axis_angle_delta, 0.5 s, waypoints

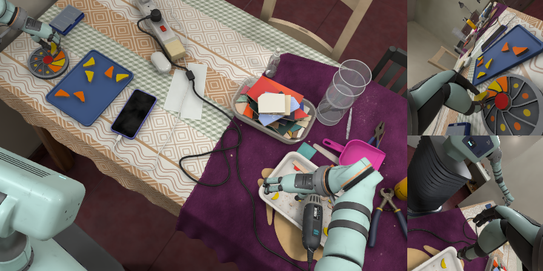R 550 -274 171, 1 12 -99, -45 89 11, 61, tips 12 3 105, 18 76 105, 3 76 105. L 533 515 44, 16 -11 -98, -56 81 -18, 6, tips 13 -27 104, 13 -54 105, 5 -37 57. Base. Camera 134 -292 1155, 38 23 -90, 63 -77 7

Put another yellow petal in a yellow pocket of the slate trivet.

right position: -0.1 -0.1 0.0; gripper: 6.1; thumb: 0.0 0.0 0.0; index: -0.1 0.1 0.0; middle: 0.0 0.0 0.0
left position: 0.3 0.4 0.0; rotation: -0.16 -0.70 -0.70 1.6; gripper: 0.0; thumb: 0.0 -0.4 -0.1; index: 0.0 0.3 -0.1; middle: 0.0 0.0 0.0
base: 0.0 0.0 0.0
